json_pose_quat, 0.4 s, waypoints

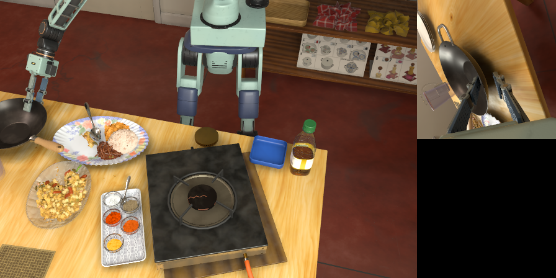R 314 -669 38, 64 -24 -73, -67 28 -69, 36. Camera 1434 51 1113, -68 -5 -73, -7 100 0
{"arm": {"position": [0.314, -0.669, 0.038], "rotation": [0.214, -0.520, 0.770, -0.302], "gripper": 0.036}}

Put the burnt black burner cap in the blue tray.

{"arm": {"position": [0.289, -0.646, 0.087], "rotation": [0.211, -0.538, 0.759, -0.301], "gripper": 0.039}}
